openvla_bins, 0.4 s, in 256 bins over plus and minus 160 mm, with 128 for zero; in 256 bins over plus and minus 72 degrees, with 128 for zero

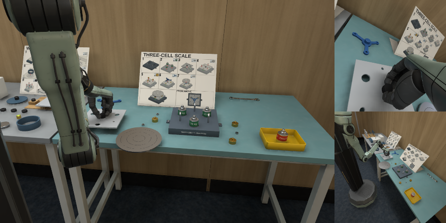R -303 9 1123, 3 88 47, 60 -39 70, 18, tips 19 36 148, 31 74 150, 8 72 149, -13 52 67. Base. Camera 1405, 0 -90 -44

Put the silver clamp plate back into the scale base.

160 116 129 128 128 128 7 128 128 128 128 128 128 128 128 128 128 128 128 128 128 128
